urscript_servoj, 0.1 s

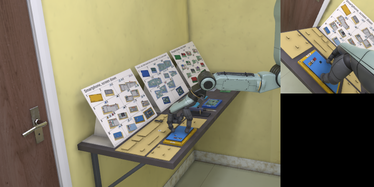R joints -34 -6 104 -14 -62 22, 478 235 38, 1 1 -100, 97 24 2, 27, tips 19 24 148, 20 88 150, 8 53 90, -13 48 80. Torso joints 770. Base. Camera -142 1501 649, 52 -80 -29, -85 -52 -9
servoj([-0.5858, -0.1059, 1.8123, -0.2362, -1.0872, 0.3913])
rq_move(195)
set_thumb([0.019, 0.024, 0.148])
set_index([0.020, 0.088, 0.150])
set_middle([0.008, 0.053, 0.090])
set_ring([-0.013, 0.048, 0.080])
set_torso([0.770])
set_base([0.000, 0.000, 0.0000])

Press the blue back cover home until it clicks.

servoj([-0.5879, -0.1072, 1.7804, -0.2453, -1.0619, 0.4011])
rq_move(196)
set_thumb([0.020, 0.024, 0.149])
set_torso([0.769])
